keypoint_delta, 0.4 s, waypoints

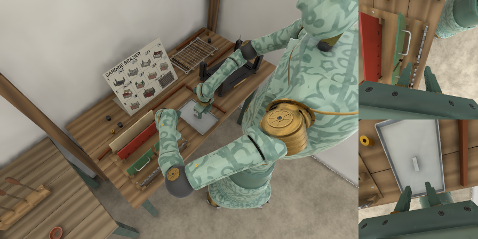R 97 1027 660, 0 100 -1, 71 1 71, 34. L -76 918 439, 0 100 1, 72 0 -69, 30. Base. Camera 1912, -3 85 52, 100 4 0

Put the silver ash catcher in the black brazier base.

R469555535502501501501500502 L500500500
